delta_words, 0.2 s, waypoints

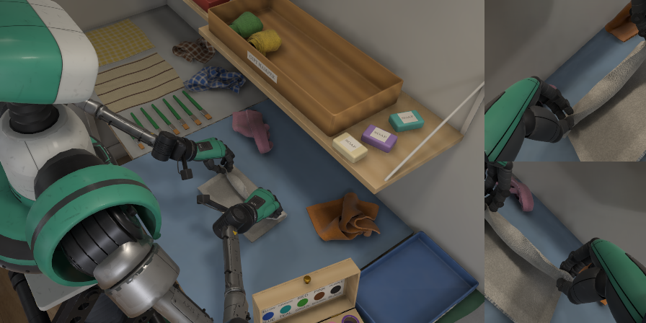R 64 1029 737, 19 94 26, 56 -33 76, 0, tips 16 43 123, 22 57 125, 4 56 125, -13 51 121, -28 54 109. L -43 1040 894, 29 95 12, -87 32 -38, 0, tips 16 -43 123, 21 -59 126, 4 -57 125, -12 -52 122, -28 -54 109. Base. Camera 1092, 1 75 67, 100 -1 0

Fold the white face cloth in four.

R left 7 down 10 near 6 tipaway 2 tipright 1t501512495i499490496m500497499r500500500l500500500 L left 7 down 8 near 7 tipaway 1 ccw 1 tipright 2 close 1t501488495i499510497m500504499r500500500l500500500
